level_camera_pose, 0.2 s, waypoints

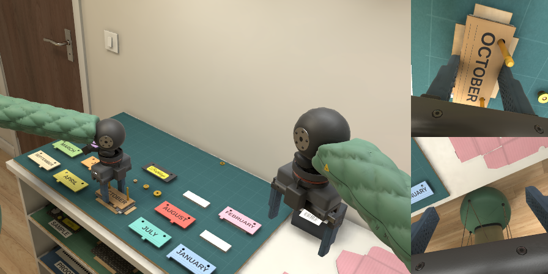R 207 515 543, 0 100 0, 64 0 -77, 110. L -230 767 925, 0 100 0, 62 0 78, 49. Camera 1606, 3 51 86, 100 -6 0
R552629386500600500564500423110 L443692481500600500562500578049

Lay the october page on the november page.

L443692481500600500562500578044
